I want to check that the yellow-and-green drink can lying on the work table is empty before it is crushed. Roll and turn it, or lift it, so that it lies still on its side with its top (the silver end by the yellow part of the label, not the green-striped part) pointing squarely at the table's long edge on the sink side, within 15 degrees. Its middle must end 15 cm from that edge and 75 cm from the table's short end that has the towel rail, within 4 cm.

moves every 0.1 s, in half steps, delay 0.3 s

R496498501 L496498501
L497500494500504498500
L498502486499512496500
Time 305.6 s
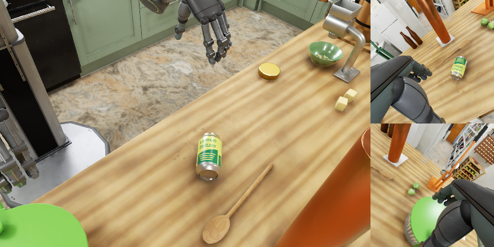C549 R434596321500600500569500428114t518487647i525624648m505625649r485625645l467623622e369610360 L510610418500600500431500572114t518513647i525376648m505376649r485375645l467377622e478613498

L500506474499522490500
L503508465498534488500
L504510459498542484500
L504510459498546484500
L504510461495546482500
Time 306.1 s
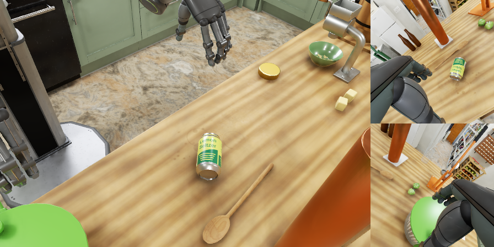C549 R434596321500600500569500428114t518487647i525624648m505625649r485625645l467623622e369610360 L511611416502600500435501576114t518513647i525376648m505376649r485375645l467377622e477614498

L503508463495546482500
L501508467495548482500
L501506467498548484500
L502506469498548484500
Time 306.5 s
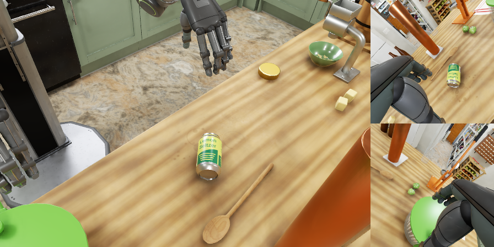C549 R434596321500600500569500428114t518487647i525624648m505625649r485625645l467623622e369610360 L512613409510599497456507589114t518513647i525376648m505375649r485375645l467377622e476615496

L502506469498546484500
L502506471495546482500
L502504471495548482500
L502504473495548482500
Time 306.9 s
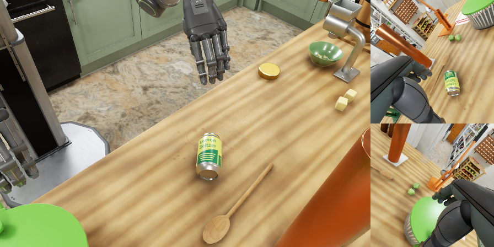C549 R434596321500600500569500428114t518487647i525624648m505625649r485625645l467623622e369610360 L514614404518598492482511598114t518513647i525376648m505375649r485375645l467377622e476614495

L502504473498548484500
L502504475498548484500
L502506475498548484500
L503506477498548484500
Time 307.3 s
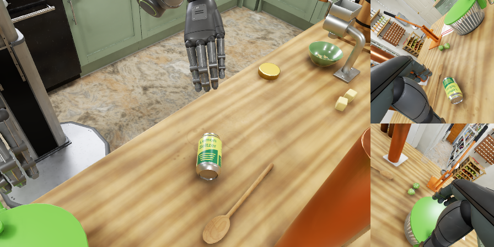C549 R434596321500600500569500428114t518487647i525624648m505625649r485625645l467623622e369610360 L515616398524596485511513599114t518513647i525376648m505375649r485375645l467377622e477614494

L503504477498546484500
L503504477497546482500
L501506478497546482500
L501506478497548482500t500497501i500501500m500501500r500502500l500501501
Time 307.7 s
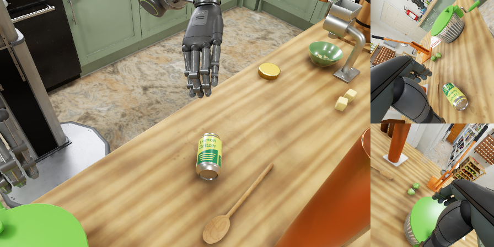C549 R434596321500600500569500428114t518487647i525624648m505625649r485625645l467623622e369610360 L516617394528593477538512592114t518513647i525376648m505375649r485375645l467377622e478612491

L503506477498548484500t500489503i500505502m500503501r500504500l500502501
L503506479498548484500t500498501i500503501m500503500r500503500l500502501
L503504477498548484500t500494501i500505501r500503500l500502501
L503506479498548484500t500484503i500510502m500504500
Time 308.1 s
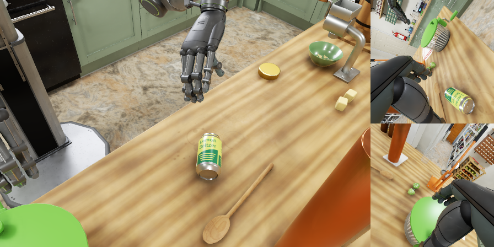C549 R434596321500600500569500428114t518487647i525624648m505625649r485625645l467623622e369610360 L517618390529590468562508578114t518512647i525376649m505376649r485375645l467377623e480609486

L503506477498548484500t500501500i500501500m500502500r500502500l500499500
L503508479497546482500t500505498i500498499m500503500r500503500l500500501
L503508479497546482500i500497498l500502501
L503508481497546482500t500501499i500501499m500503500r500503500
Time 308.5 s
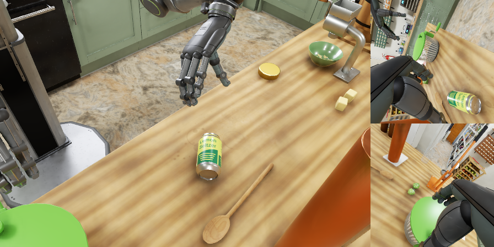C549 R434596321500600500569500428114t518487647i525624648m505625649r485625645l467623622e369610360 L518619386527587459581502558101t518501650i525385651m505379649r485380645l467380624e482606480

L503508481498548484500t500494501i500503501r500504500l500502501
L503510479498548484500t500480502i500510502m500506500r500503500l500504502
L503512479500548484500t500499500i500502500m500502500l500498499
L503512481500544484500t500495500i500503500m500503500l501500500
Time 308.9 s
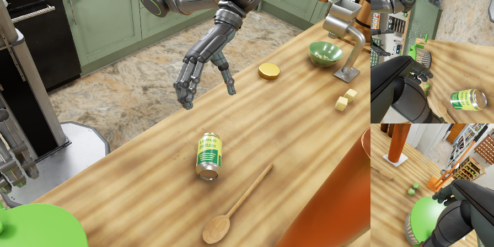C549 R434596321500600500569500428114t518487647i525624648m505625649r485625645l467623622e369610360 L519621382523584451594494534104t518505648i525384649m505383649r485383645l466381625e483601473

L501512482500540484500t501480499i500510500m500507500l501502501
L500512486498532488500t500505499i500497499m500501500l500501500
L499508490499524490500t500513498m500497500l500502501
L499504496499516494500i500492499
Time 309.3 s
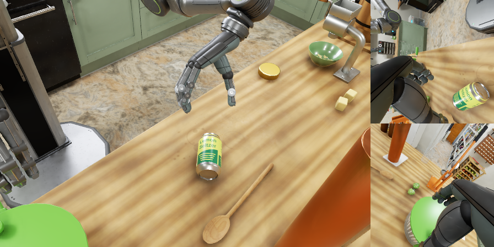C549 R434596321500600500569500428114t518487647i525624648m505625649r485625645l467623622e369610360 L520623378516581444599486508091t518496649i525389650m505387649r485385645l467382625e483596464

L498500498
Lt500502500
hold
hold
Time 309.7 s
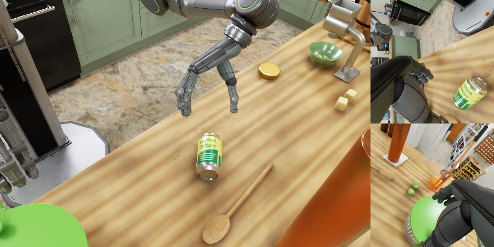C549 R434596321500600500569500428114t518487647i525624648m505625649r485625645l467623622e369610360 L520625376512580441598480492096t518500648i525387649m505387649r485385645l467386627e483592459

hold
hold
hold
L494496501
L492494501
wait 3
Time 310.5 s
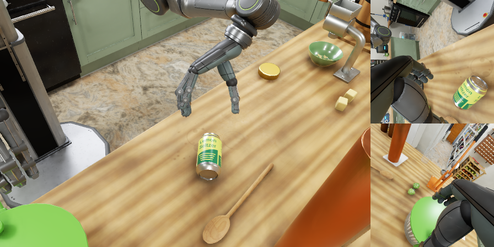C549 R434596321500600500569500428114t518487647i525624648m505625649r485625645l467623622e369610360 L520625376511580441597480491098t518502648i525386649m505387649r485385645l467385627e483592459

hold
R496506501e499506496 L496506501e501500492
R496520501e499520496 L496520501e501516492
R496540501e500540498 L496538501e501534492
R498558500e498554500 L496556501e499548492
R498566500e496562503 L498564500e499552492
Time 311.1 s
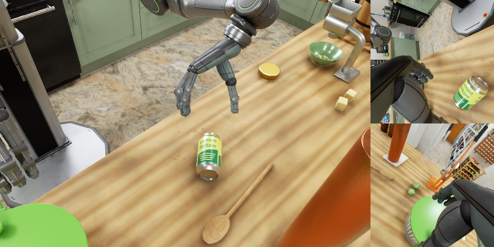C549 R434596321500600500569500428114t518487647i525624648m505625649r485625645l467623622e369610360 L520625376511580441597480491098t518502648i525386649m505387649r485385645l467385627e483592459

R498564500e496562503 L498564500e499552492
R496558501e498558498 L496558503e499550492
R496554501e500554498 L494552503e499550492
R496552501e499554496 L494550503e501548492
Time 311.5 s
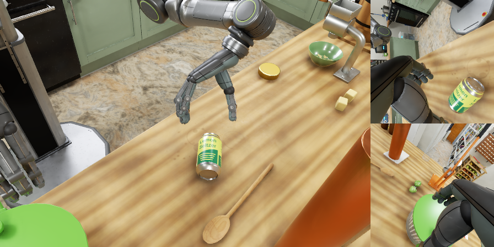C549 R434605321500600500569500428114t518487647i525624648m505625649r485625645l467623622e369618360 L520634376511580441598480491098t518502648i525386649m505387649r485385645l467385627e483600459

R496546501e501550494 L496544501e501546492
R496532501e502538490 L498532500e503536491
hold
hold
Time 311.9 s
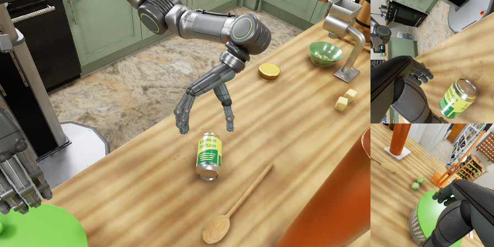C549 R434615321500600500569500428114t518487647i525624648m505625649r485625645l467623622e368627361 L520643376511580441597480491098t518502648i525386649m505387649r485385645l467385627e483609459

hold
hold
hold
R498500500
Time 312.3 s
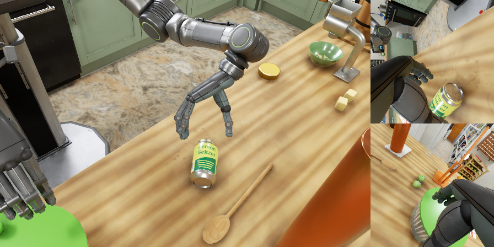C549 R434619321500600500569500428114t518487647i525624648m505625649r485625645l467623622e369632360 L520648376511580441598480491098t518502648i525386649m505387649r485385645l467385627e483615459

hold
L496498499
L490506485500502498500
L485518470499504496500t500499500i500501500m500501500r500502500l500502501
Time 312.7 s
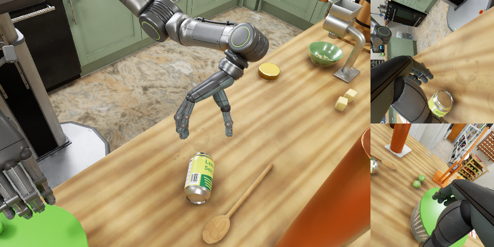C549 R434619321500600500569500428114t518487647i525624648m505625649r485625645l467623622e369632360 L520648376511580441597480491098t518502648i525386649m505387649r485385645l467385627e483615459

L480536446499506494500i500499500m500500499r500503500
L478548433497510492500t500498500i500501500m500501500r500505500l500504502
L480554430497510490500t500499500m500501500r500501500l500501500
L485554438497508492500t500497500i500504500m500505500r500503500l500503501
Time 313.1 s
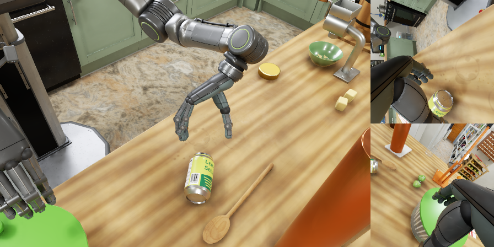C549 R434619321500600500569500428114t518487647i525624648m505625649r485625645l467623622e369632360 L520649374511580441597479490098t518502648i525387649m505387649r485386645l467386627e483615457

L491544451t500496500i500504500m500505500r500505500l500503501
L495536466t500496500i500504500m500505500
L496524476500500498500t499496500i500504500m500504500
L498518484t500499500i500501500m500501500
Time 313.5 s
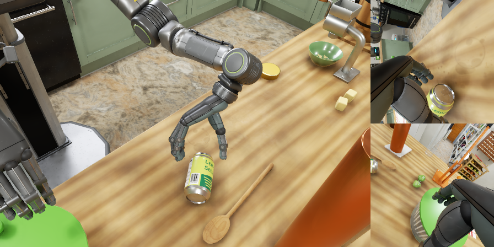C549 R434619321500600500569500428114t518487647i525624648m505625649r485625645l467623622e369632360 L517658363511578439596475485093t518500648i525388649m505389649r485390645l467389628e479612448

L497510490t500498500i500501500m500501500
L495506495i500502500
Li500501500
L496500501t500498500i500501500m500501500
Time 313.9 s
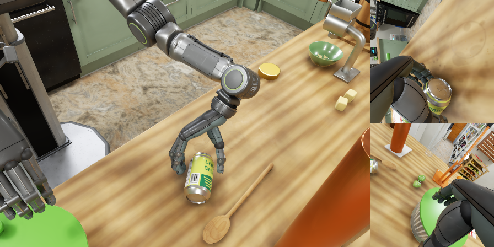C549 R434619321500600500569500428114t518487647i525624648m505625649r485625645l467623622e369632360 L517663358511578439595474485084t518495648i525393649m505394649r485394645l467392629e477607442

Li500501500
Lm500502500r500506500l500506501
Lt500499500
Lt500499500i501502500
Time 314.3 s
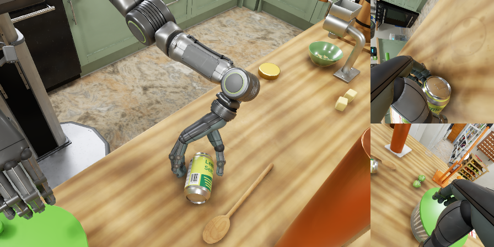C549 R433619321500600500569500428114t518487647i525624648m505625649r485625645l467623622e369632360 L517664357511578439595474485081t518494648i525394649m505395649r485394645l467392629e477606440

Lt500498500m500501500r500502500l500501500
Lm500501500l500501500
Li500502500m500502500r500502500l500501500
Lt500498500l500501500
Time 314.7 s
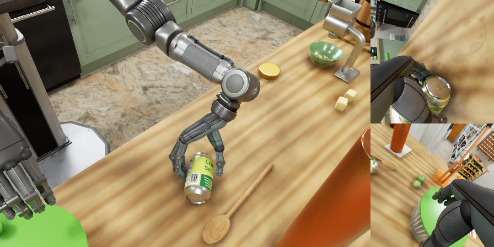C549 R433619321500600500569500428114t518487647i525624648m505625649r485625645l467623622e369632360 L517664356511578439595474485078t518491648i525395649m505397649r485401645l467398630e477605440

Li500502500m500502500l500501500
L494498503i501502500r500501500l500502500
Lt500498500i501503500m500502500r500502500
hold
Lt500498500m500502500r500502500l500501500
Lt500498500i500502500r500502500l500502500
Lm500502500
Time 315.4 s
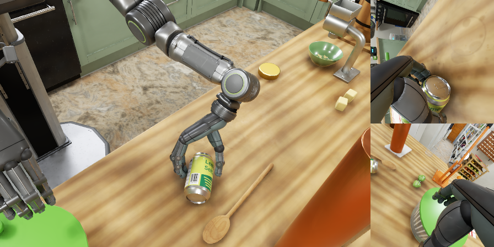C549 R434619321500600500569500428114t518487647i525624648m505625649r485625645l467623622e369632360 L517664356511578439595474485073t518489648i525398649m505400649r486403645l467401630e477605440

Lt500498500i500502500r500502500l500502500
Li500502500m500502500
Lt500498500i500502500r500502500l500502500
Lt500498500i500502500m500502500
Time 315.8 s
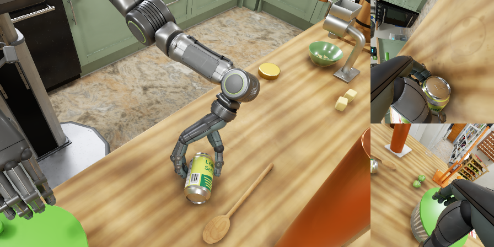C549 R434619321500600500569500428114t518487647i525624648m505625649r485625645l467623622e369632360 L517665356512578439595474485067t518486648i525401649m505402649r486406645l467404630e477606440

L494494503r499500500
L494484503t500497500i500502500l500501500
L494472503m500501500
L494456503m500502500l500501500
L494448503l500501500
L496450503i500501500r501500500l500501500
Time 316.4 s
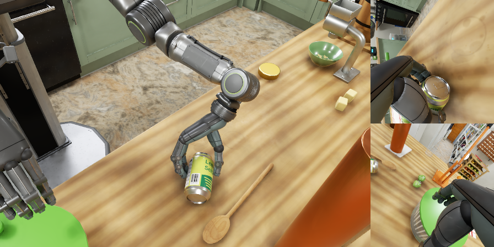C549 R434619321500600500569500428114t518487647i525624648m505625649r485625645l467623622e369632360 L517664356512578439595474485064t519485648i525404649m505404649r485406645l467406630e477606440

L496460503l500501500
L496474503m500503499
Lt499497499
hold
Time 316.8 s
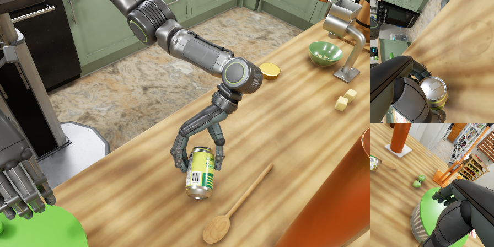C549 R434619321500600500569500428114t518487647i525624648m505625649r485625645l467623622e369632360 L517657356512578439595474485063t519485648i525405649m505404649r485406645l467407630e478606441

hold
hold
hold
hold
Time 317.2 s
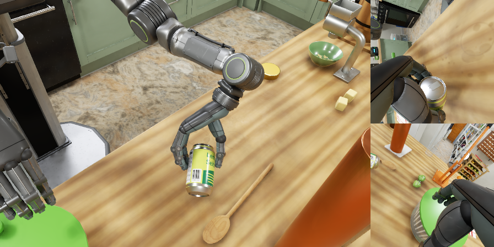C549 R434619321500600500569500428114t518487647i525624648m505625649r485625645l467623622e369632360 L517654356512578439595474485062t518485648i525405649m505405649r486406645l467407630e478606442

L495496505
hold
hold
L496496503
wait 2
L488494500500498500500
